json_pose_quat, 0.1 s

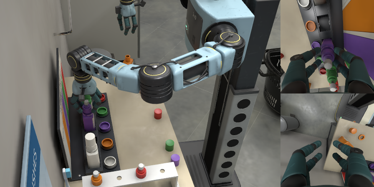R 337 -294 999, 0 0 -100, -32 95 0, 28, tips 19 -22 131, 19 22 131, -19 22 131, -19 -22 131. L 534 144 939, 0 1 -100, 99 -12 0, 31, tips 18 24 131, 19 -24 131, -19 -24 131, -19 23 131. Base. Camera 460 1059 1789, -10 -75 -66, -99 13 0
{"right": {"position": [0.337, -0.294, 0.999], "rotation": [0.001, -0.160, 0.987, 0.000], "gripper": 0.028, "thumb": [0.019, -0.022, 0.131], "index": [0.019, 0.022, 0.131], "middle": [-0.019, 0.022, 0.131], "ring": [-0.019, -0.022, 0.131]}, "left": {"position": [0.534, 0.144, 0.939], "rotation": [0.003, -0.747, -0.665, -0.001], "gripper": 0.031, "thumb": [0.018, 0.024, 0.131], "index": [0.019, -0.024, 0.131], "middle": [-0.019, -0.024, 0.131], "ring": [-0.019, 0.023, 0.131]}, "base": [0.000, 0.000, 0.000]}

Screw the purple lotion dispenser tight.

{"right": {"position": [0.336, -0.294, 0.999], "index": [0.019, 0.022, 0.132], "ring": [-0.019, -0.022, 0.132]}, "left": {"position": [0.534, 0.143, 0.940], "rotation": [0.002, -0.527, -0.850, -0.002], "gripper": 0.023, "thumb": [0.018, 0.021, 0.131], "index": [0.019, -0.020, 0.131], "middle": [-0.019, -0.020, 0.131], "ring": [-0.019, 0.020, 0.131]}}
